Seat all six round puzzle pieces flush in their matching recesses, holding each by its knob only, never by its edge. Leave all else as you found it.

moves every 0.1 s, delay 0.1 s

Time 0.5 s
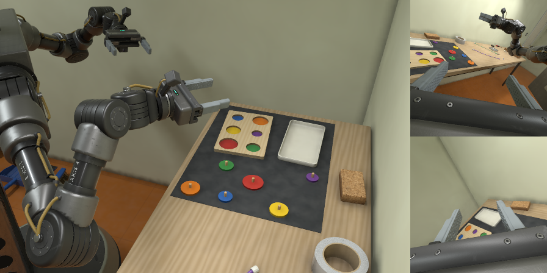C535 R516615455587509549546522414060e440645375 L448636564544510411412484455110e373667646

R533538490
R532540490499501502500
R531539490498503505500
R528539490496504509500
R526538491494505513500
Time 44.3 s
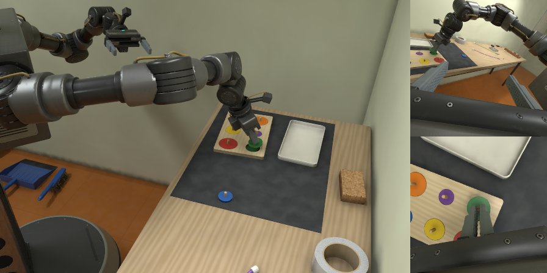C535 R546685505539591513531500405006e488601448 L448636564544510411412484455110e372668646

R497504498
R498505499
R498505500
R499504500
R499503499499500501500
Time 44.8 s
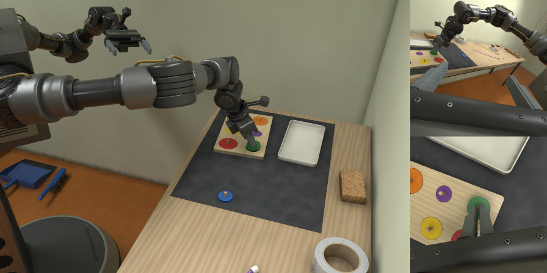C535 R545687505540591513531500405006e488603446 L448636564544510411412484455110e372668646

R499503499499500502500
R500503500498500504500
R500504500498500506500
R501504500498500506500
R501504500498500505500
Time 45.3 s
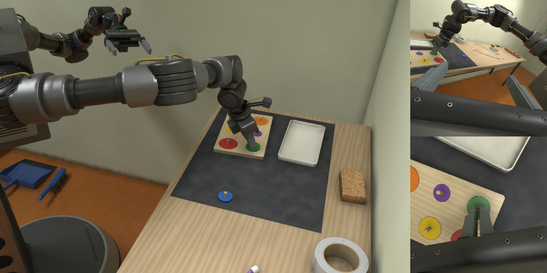C535 R545689505533594511531500405006e488603449 L448636564544510411412484455110e372667646

hold
hold
hold
hold
R500500500500500500524
hold
